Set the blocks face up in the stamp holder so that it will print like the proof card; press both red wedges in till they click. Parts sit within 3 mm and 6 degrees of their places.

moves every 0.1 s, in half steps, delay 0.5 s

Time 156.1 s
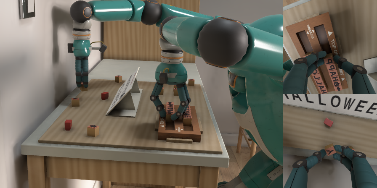C516 R456572549502600500516500401017t500482645i512518647m488515646e511516598 L523580492501600499409502542022t500519646i512481646m488478647e538519420

R586468416493460487500e505488455 L396498456501520501500
R586474416493460487500e504492449 L390502453500520500500
R584484417493462490500e503500445 L390506456499520501500
R584496415491462489500e506504442 L390508456500520503500m500501500
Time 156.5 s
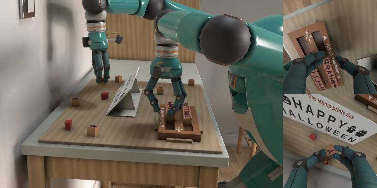C516 R474564531510600499542495409017t500482645i512518647m488515646e512511592 L515575488501600499411502546030t500524645i512478646m488475647e539518419

R584514417490464488500e504512443 L399514459500520503500
R584522417488464489500 L411514462500518503500
R582538420490464490500 L439512475500512503500
R575548425490466490500 L466508487
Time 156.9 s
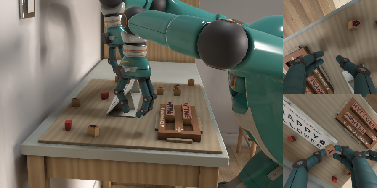C516 R493558513518598499566487426017t500482645i512518647m488515646e513509581 L492575479501600499419501559031t500524645i512477646m488476647e537521421

R557548444491476492500 L486504495499502501500
R539544462494484494500e505526474
R519530483496492499500
R506518494
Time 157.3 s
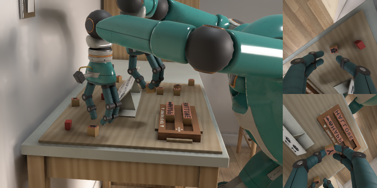C516 R511563495526596498582476448017t500482645i512518647m488515646e514513568 L474578471501600500427500568030t500524645i512477646m488476647e532524426

hold
hold
Rt500502500i500495498
hold
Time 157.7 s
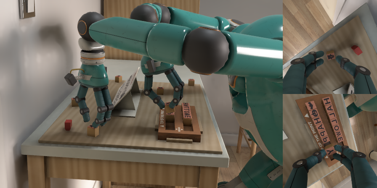C516 R520572485531595498587471461017t500482645i512518647m488515646e515519560 L472578470500600500427500569030t500524645i512477646m488477647e532524426

R500500500
hold
hold
R500510503499504501500 L494506500500502500500
